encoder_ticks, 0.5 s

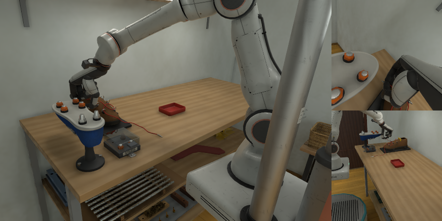R joints -32 16 100 -14 32 2, 607 362 100, -1 0 -100, 89 46 -1, 0, tips 25 55 155, 26 76 157, 9 63 92, -14 60 82, -31 59 74. Torso joints 390. Base. Camera -253 597 445, 75 -55 -37, -58 -82 4
1679,2233,3184,1889,2413,2066,0,25,55,155,26,76,157,9,63,92,-14,60,82,-31,59,74,390,0,0,2048

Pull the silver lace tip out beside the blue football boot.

1618,2329,3054,1574,2549,2490,0,26,59,153,27,74,156,9,63,92,-14,60,82,-31,59,74,390,0,0,2048
